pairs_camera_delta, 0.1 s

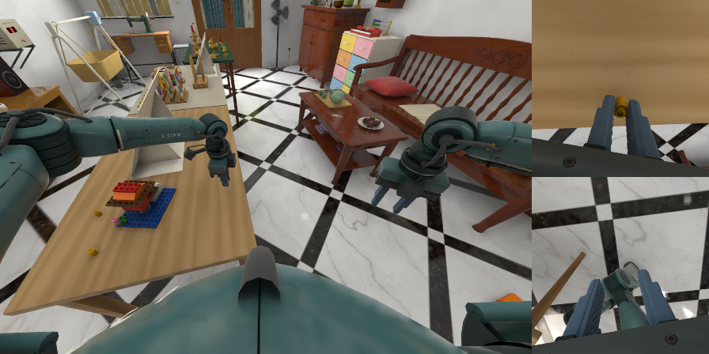R 299 68 440, 0 70 72, 91 30 -30, 39. L -140 13 620, 0 69 73, 3 -73 69, 15. Base. Head -1 46. Camera 509, 0 -69 -72

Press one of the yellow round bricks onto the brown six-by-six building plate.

R: position x=+0 y=+0 z=+0 | L: position x=+0 y=+0 z=+0 grip=-15 | base forward=-12 left=+13 turn_left=-1.6
